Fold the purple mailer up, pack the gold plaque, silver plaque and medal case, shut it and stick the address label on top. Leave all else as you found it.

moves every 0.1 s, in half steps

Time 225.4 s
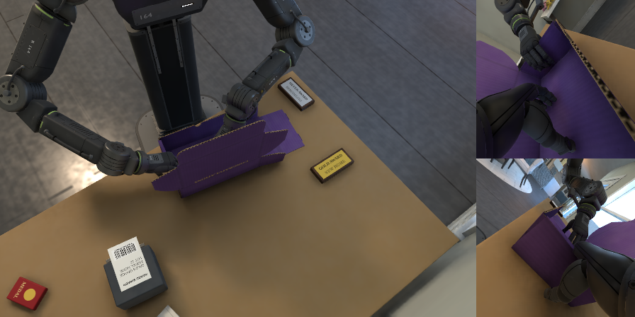C562 R452753374524597493589481541022t507514604i518547602m504548601r489549600l478565592e361698402 L490755389513598484574501568072t513503604i518418605m503419605r489419602l477418589e544712471

Rl497504500
Rl498503500 Li503497500
R494518496l500501500 Lt500499500
R494522498l503500500 Li503497500
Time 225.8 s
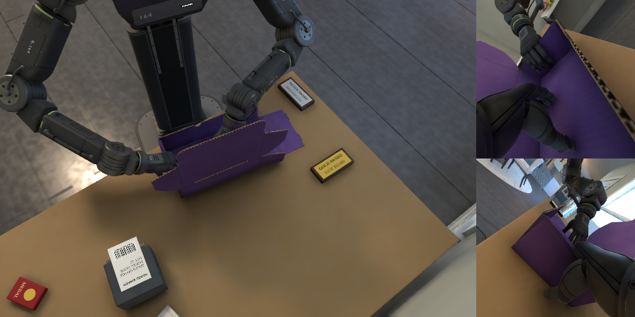C562 R452753374524597493589481541021t508514604i518547602m504548601r489548600l475570593e361698402 L490755389513598484574501568072t513503604i518419605m503419605r489419602l477418589e544712471

R494526498 Lt500498500
R494528498
R494532498
R494536498 Lt500498501i502498500
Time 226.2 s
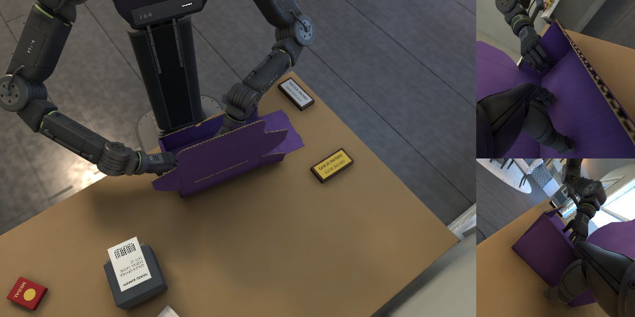C562 R452753375524597493589480541021t508514604i518547602m504548601r489548600l477570593e361698403 L490755390513598484574501568072t512503604i518418605m503419605r489419602l477418589e544711471

R494538496
hold
Li503498500
Lt501498500
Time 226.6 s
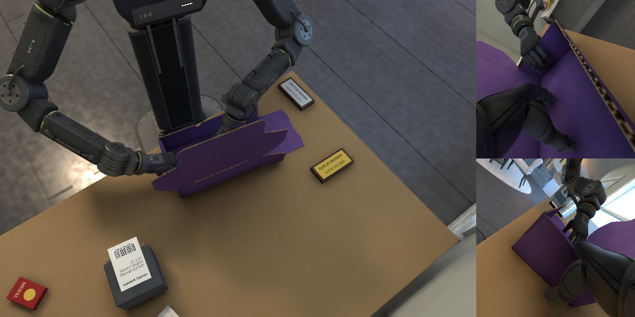C562 R453754375524597493589480541021t508514604i518546602m504548601r489548600l477570593e362698403 L490755390513598484574501568071t512502605i517419605m503419605r489419602l477418589e544712471

hold
Li503499500
hold
Lt502498500
R494536496t501500500i500494497m500497498r501495498l500502500
R496530498t501500500i500498499m500499499r500498499l500501500
R498524498t500499500i500501500m500501500r500501500 Lt502498501i504500500
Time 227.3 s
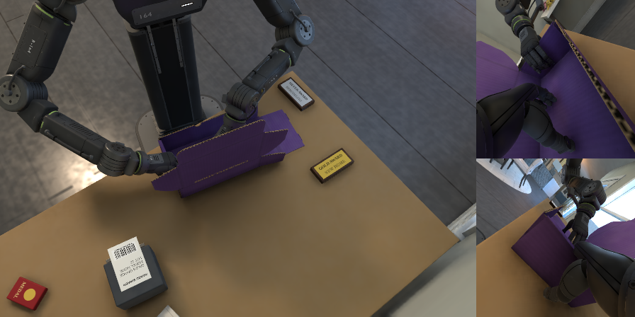C562 R453754375524597493589480541021t509514604i518546602m503548601r489548600l477572593e362698403 L490755390513598484574501568071t512502604i517418605m503419605r489419602l477418589e544712471

R500518500496500506500t499498500i500501500m500501500r500501500
R502508500t499497500i500501500m500502500r500502500l500501500
R504494502496500506500t500497500i500502500m500502500r500502500l500502500
R504478500494502508500t500497500i500503500m500503500r500503500l501503499
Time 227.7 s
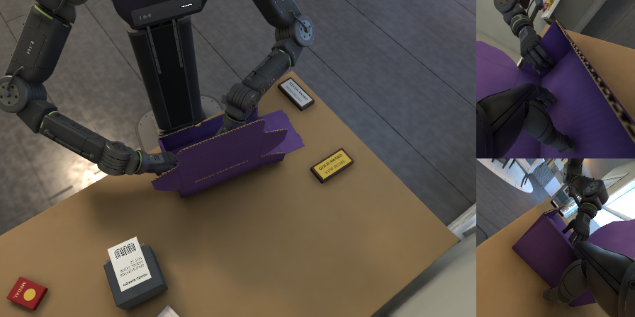C562 R452753375522597492590483541026t508511604i518549602m503550601r489551600l476573592e361698402 L490755389513598484574502568071t513503605i518420606m503419605r489419602l477418589e544712471

R504464500494502508500t500499500 Lt501497500
R502450500494500508500t501502500i500507502m500507502r500506501 Li503497499
R500436500496500508500t503504500i500509502m500508503r500509501l500502500 Lt500496500
R500422500t503504500i500509502m500508503r500509501l499501500
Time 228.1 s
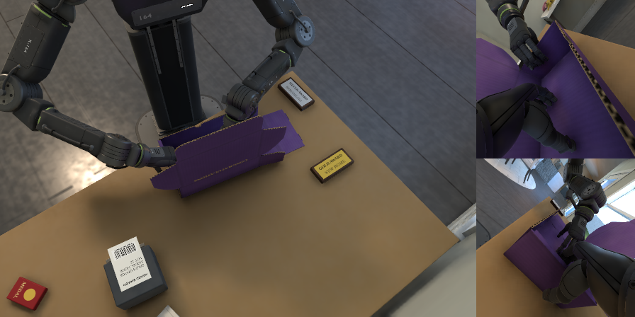C562 R453745375517598489590489541032t509512604i518556604m503557603r489557601l477573592e360694400 L490755389513598484574501568071t513503604i519420605m503419605r489419602l477418589e544712471

R500412500498500506500t503503500m500505502r500506501l500499500 Lt500496501i502497500
R500414500i500503501m500503501r500503501l499500500e493460480
R500438498500500504500l500499500e497470484
Ri500501500m500501500r500501500l500496500
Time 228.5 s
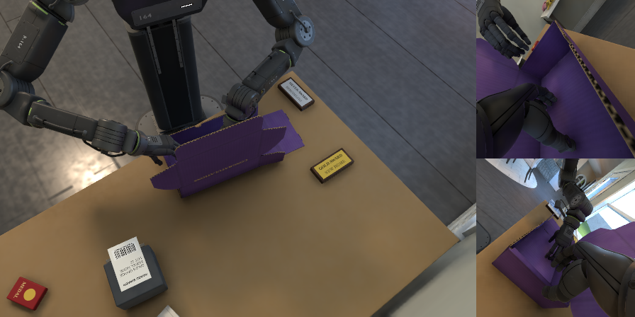C562 R453731375514598487591492541035t512515604i518562605m503562605r489563602l477573592e359688397 L490755389513598484574501568071t513503605i518420605m503419605r489419602l477418589e544711471

Rl500497500 Li501497500
R498500500l500495499
Rl500498500 Lt500496500
Rl500497500
Rl500498500 Li502497500
Lt500496501
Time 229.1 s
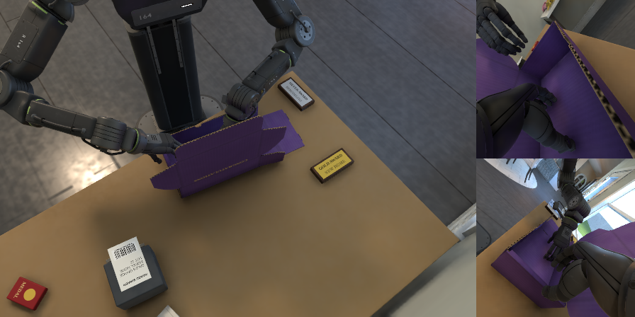C562 R453730375514598488591492541035t512515604i518563605m503563605r489564602l477567592e359687397 L490755389513598484574501567070t513502604i518420605m503419605r489419602l477418589e544711471

R498502498
hold
R498502498
Li502496500
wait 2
Lt500497500
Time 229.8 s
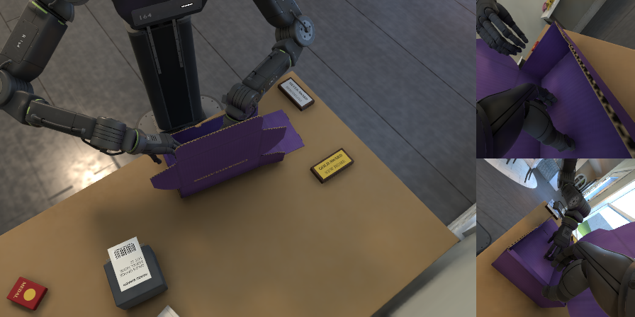C562 R452730375514598488591492541035t512515604i518563605m503563605r489564602l477565592e359687397 L490755389513598484574501567070t513501605i518420606m503419605r489419602l477418589e544711471

R518500507498506502500t500495500i499506500m500506500r500506500l500506500 L509502511
R551498523496518508500t500489500i499512500m500512500r500512500l500511499 L524472530t500498500i501496499
R578502535493528510500t500484500i500516500m500516500r500515500l500514498 L545446549502498498500
R588508542491534509500i500512500m500512500r500512500l500510497 L566432560498498506500t500502500i500501500
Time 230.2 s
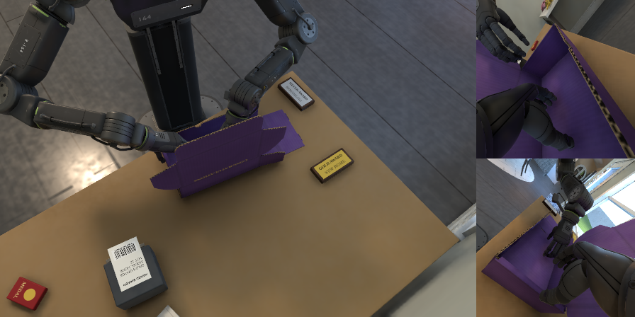C562 R457731376510598486593495536051t512508605i517571605m503571605r489572602l477574591e363690395 L492753391514598485574500568069t512499605i519416605m503419605r489419602l477418589e548709475

R576526537492534507500 L584440565493500514500t500503500i499503500
R561550524492534503500 L598454562491500519500
R541574511494528500500l500499501 L599460556491498523500
R526594504 L589460552493492524500
